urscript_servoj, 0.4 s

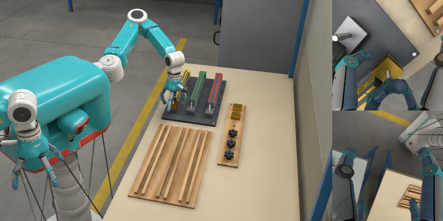R joints 115 81 -76 109 123 -105 -34, 375 -294 1145, 0 -1 -100, 0 100 -1, 126, tips 0 -73 123, 72 0 123, 0 72 123, -72 0 123. L joints 85 133 -98 137 -79 69 -46, 223 485 916, 3 -6 -100, 45 -89 7, 72, tips 0 102 102, 39 0 124, 0 17 79, -39 0 124. Torso joints 385. Base. Camera 1140 -657 1871, -53 63 -56, 77 64 0
servoj([2.0015, 1.4165, -1.3230, 1.8950, 2.1427, -1.8239, -0.5900]) # right
rq_move(0) # right
set_thumb([0.000, -0.073, 0.123]) # right
set_index([0.072, 0.000, 0.123]) # right
set_middle([0.000, 0.072, 0.123]) # right
set_ring([-0.072, 0.000, 0.123]) # right
servoj([1.4758, 2.3195, -1.7019, 2.3856, -1.3720, 1.1976, -0.8109]) # left
rq_move(110) # left
set_thumb([0.000, 0.102, 0.102]) # left
set_index([0.039, 0.000, 0.124]) # left
set_middle([0.000, 0.017, 0.079]) # left
set_ring([-0.039, 0.000, 0.124]) # left
set_torso([0.385])
set_base([0.000, 0.000, 0.0000])

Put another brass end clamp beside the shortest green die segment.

servoj([1.4923, 2.3388, -1.6465, 2.3772, -1.3225, 1.2572, -0.8257]) # left
set_thumb([0.000, 0.103, 0.102]) # left
set_index([0.040, 0.000, 0.123]) # left
set_ring([-0.040, 0.000, 0.124]) # left
set_base([0.000, 0.000, -0.0003])
